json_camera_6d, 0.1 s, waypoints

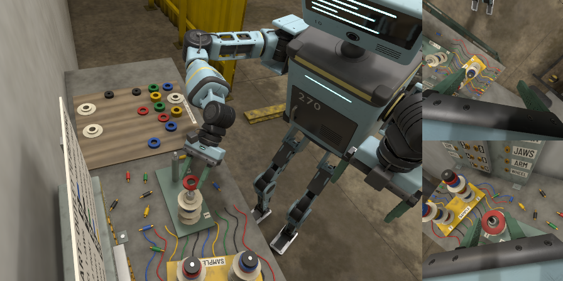R -58 117 883, -39 91 17, -86 -42 29, 49. L 306 112 607, -9 67 74, 69 58 -44, 110. Base. Camera 1755, 9 -67 -74
{"right": {"position": [-0.058, 0.117, 0.883], "rotation": [-0.332, 0.031, -0.943, -0.860, -0.421, 0.289], "gripper": 0.049}, "left": {"position": [0.306, 0.112, 0.607], "rotation": [0.717, -0.472, 0.513, 0.691, 0.576, -0.437], "gripper": 0.110}, "base": [0.000, 0.000, 0.000]}

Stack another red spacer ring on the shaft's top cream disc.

{"right": {"position": [-0.058, 0.126, 0.877], "rotation": [-0.319, 0.034, -0.947, -0.870, -0.406, 0.278], "gripper": 0.039}, "left": {"position": [0.306, 0.111, 0.608], "rotation": [0.716, -0.473, 0.513, 0.692, 0.575, -0.436], "gripper": 0.110}, "base": [0.000, 0.000, 0.000]}
